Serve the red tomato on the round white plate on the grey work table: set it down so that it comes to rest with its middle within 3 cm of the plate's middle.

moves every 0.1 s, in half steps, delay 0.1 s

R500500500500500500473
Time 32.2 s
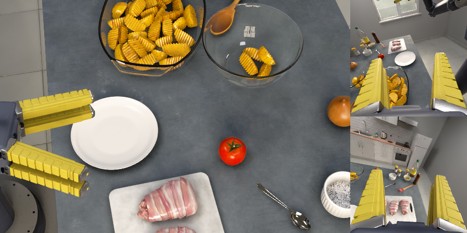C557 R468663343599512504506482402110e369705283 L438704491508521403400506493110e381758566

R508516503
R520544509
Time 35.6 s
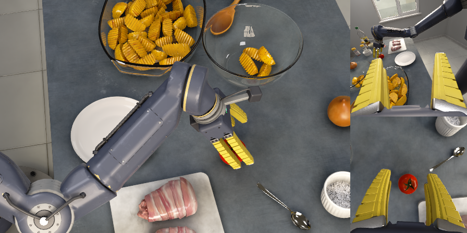C557 R532763401550586503506500400083e436737350 L438704491508521403400506494110e381758566

R502540501
R500520500
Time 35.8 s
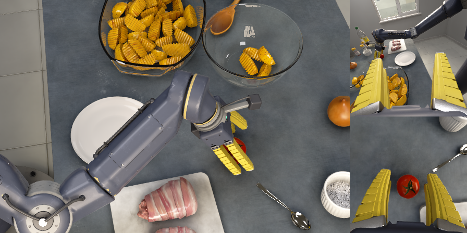C557 R532766401551586503506500400083e435738350 L438704491508521403400506494110e381758566

hold
hold
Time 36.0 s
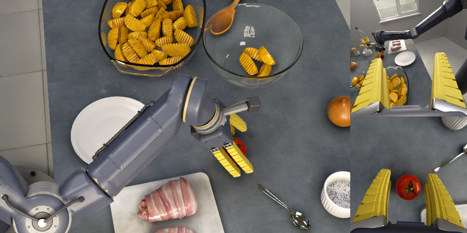C557 R532767401551586503506500400083e435739350 L438704491508521403400506494110e381758566

R500500500500500500467
hold
hold
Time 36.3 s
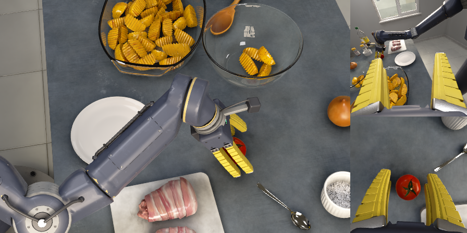C557 R532767401551586503506500400081e435739350 L438704491508521403400506494110e381758566

hold
hold
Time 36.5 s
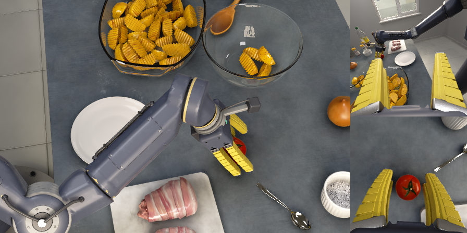C557 R532767401551586503506500400064e435739350 L438704491508521403400506494110e381758566

hold
hold
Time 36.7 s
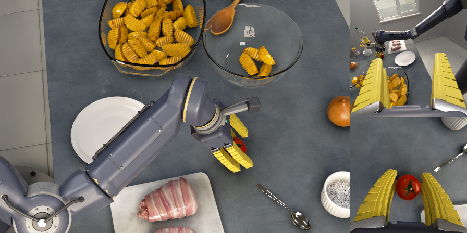C557 R532767401551586503506500400055e435739350 L438704491508521403400506494110e381758566

hold
hold
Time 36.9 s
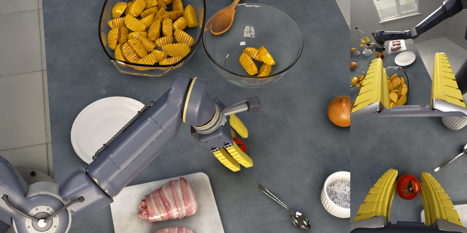C557 R532767401551586503506500400054e435739350 L438704491508521403400506494110e381758566

hold
R496472502500500500496e503496500
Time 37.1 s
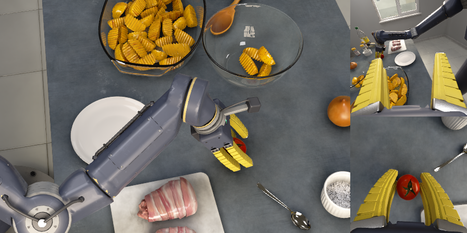C557 R532767401551586503506500400053e435739350 L438704491508521403400506494110e381758566

R489442502e508486499
R475430504
